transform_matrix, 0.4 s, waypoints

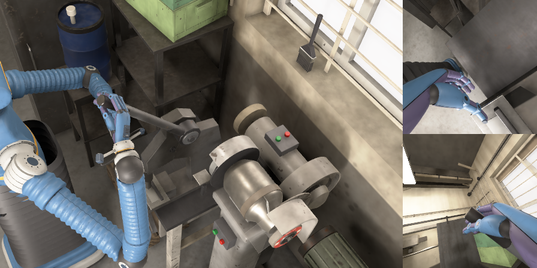R 290 -410 1673, -31 95 0, 71 23 66, 3, tips 15 53 142, 22 79 141, 5 62 141, -11 69 136. L 471 -248 940, 8 -74 -67, 7 -67 74, 62, tips 15 -3 144, 23 -80 142, 6 -80 142, -10 -80 137. Camera 23 -1347 2801, 36 48 -80, 85 -52 6
right matrix: -0.630 0.712 -0.311 0.290 -0.205 0.233 0.951 -0.410 0.749 0.663 -0.001 1.673; gripper: 0.003; thumb: 0.015 0.053 0.142; index: 0.022 0.079 0.141; middle: 0.005 0.062 0.141; ring: -0.011 0.069 0.136
left matrix: 0.994 0.074 0.081 0.471 0.109 -0.667 -0.737 -0.248 -0.001 0.742 -0.671 0.940; gripper: 0.062; thumb: 0.015 -0.003 0.144; index: 0.023 -0.080 0.142; middle: 0.006 -0.080 0.142; ring: -0.010 -0.080 0.137

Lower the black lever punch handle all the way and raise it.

right matrix: -0.351 0.902 -0.252 0.424 -0.212 0.186 0.960 -0.421 0.912 0.391 0.125 1.770; gripper: 0.000; thumb: 0.018 0.074 0.135; index: 0.021 0.059 0.138; middle: 0.005 0.051 0.138; ring: -0.010 0.067 0.136
left matrix: 0.994 0.074 0.081 0.471 0.109 -0.667 -0.737 -0.247 -0.001 0.741 -0.671 0.940; gripper: 0.061; index: 0.023 -0.079 0.142; ring: -0.010 -0.081 0.137
